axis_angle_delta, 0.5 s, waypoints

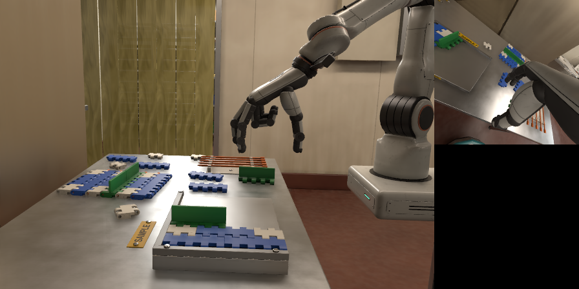R 471 209 129, -3 -1 -100, 100 -6 -3, 114, tips 21 -1 177, 33 134 178, 9 134 178, -14 57 93, -30 55 84. Base. Camera 559 1187 315, 4 -98 -19, -100 -5 2

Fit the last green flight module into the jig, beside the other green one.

position: -0.1 0.0 0.0; rotation: -0.70 0.70 0.14 0.1; gripper: 11.4; thumb: 0.0 0.0 0.0; index: 0.0 0.0 0.0; middle: 0.0 0.0 0.0; ring: 0.0 0.0 0.0; little: 0.0 0.0 0.0
base: -4.7 -2.7 0.0
